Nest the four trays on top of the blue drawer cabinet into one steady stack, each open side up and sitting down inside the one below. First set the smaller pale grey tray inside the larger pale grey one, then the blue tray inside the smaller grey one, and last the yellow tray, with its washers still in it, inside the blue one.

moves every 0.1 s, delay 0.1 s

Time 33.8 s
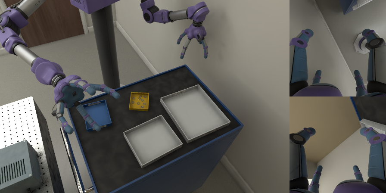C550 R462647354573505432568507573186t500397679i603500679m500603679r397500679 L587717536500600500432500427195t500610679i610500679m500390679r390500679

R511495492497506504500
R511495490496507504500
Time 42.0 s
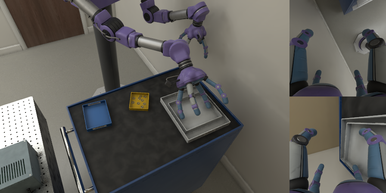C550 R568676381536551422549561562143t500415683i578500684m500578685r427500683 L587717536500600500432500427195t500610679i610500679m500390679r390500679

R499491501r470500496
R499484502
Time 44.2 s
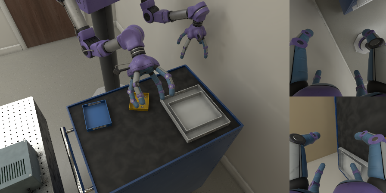C550 R506663382531555422552559562152t500414679i585500679m500585679r415500679 L587717536500600499432500427195t500610679i610500679m500390679r390500679

R449502497502502501500
R449503496502502501500
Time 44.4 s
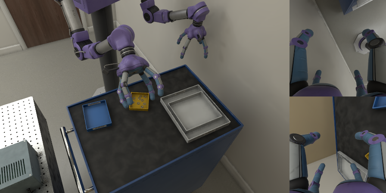C550 R495664382529556423552558562152t500414679i585500679m500586679r415500679 L587717536500600499432500427195t500610679i610500679m500390679r390500679

R449503496i501500500
R450504497501502500500
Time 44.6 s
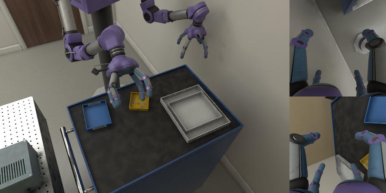C550 R484665382528556422553558562152t500414679i585500679m500586679r415500679 L587717536500600499432500427195t500610679i610500679m500390679r390500679

R452504497502502500500
R457504497502502501500
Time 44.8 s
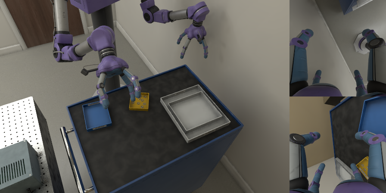C550 R476665382528557423554558562152t500414679i585500679m500586679r415500679 L587717536500600499432500427195t500610679i610500679m500390679r390500679

R461504497
R464503497501501501500
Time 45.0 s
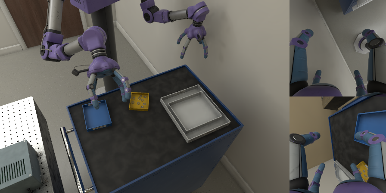C550 R466667381526558423554558561152t500414679i585500679m500586679r415500679 L587717536500600499432500427195t500610679i610500679m500390679r390500679

R468503498
R472503499502501500500
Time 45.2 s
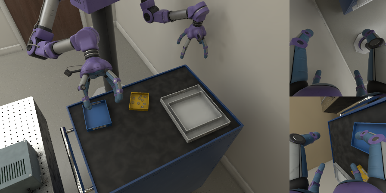C550 R460667381526558423554558561152t500414679i585500679m500586679r415500679 L587717536500600499432500427195t500610679i610500679m500390679r390500679

R478502499
R485501499
